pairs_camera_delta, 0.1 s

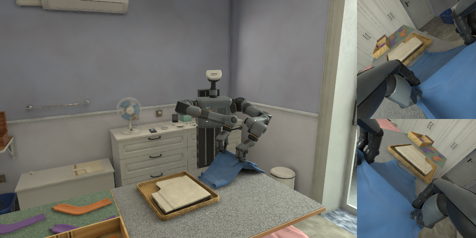R 306 216 1654, 6 98 18, -81 15 -57, 0, tips 16 37 123, 24 51 125, 6 56 123, -13 48 121. L 391 249 1497, 1 96 27, 93 -11 34, 0, tips 18 -42 121, 24 -58 126, 6 -56 125, -13 -48 120. Base. Camera 1541, -3 -97 -22

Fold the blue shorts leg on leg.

R: position x=-4 y=-18 z=-6 rotation rx=+0.1 ry=+0.0 rz=+0.1 thumb thumb_x=+5 thumb_y=+32 thumb_z=-16 index index_x=-2 index_y=-24 index_z=-12 middle middle_x=+0 middle_y=-4 middle_z=-2 ring ring_x=+0 ring_y=-1 ring_z=+0 | L: position x=-5 y=-19 z=-6 rotation rx=-0.2 ry=+0.0 rz=+0.0 thumb thumb_x=+3 thumb_y=-26 thumb_z=-13 index index_x=-2 index_y=+24 index_z=-10 middle middle_x=+0 middle_y=+11 middle_z=-6 ring ring_x=+0 ring_y=+2 ring_z=-1 | base forward=+0 left=+0 turn_left=+0.0
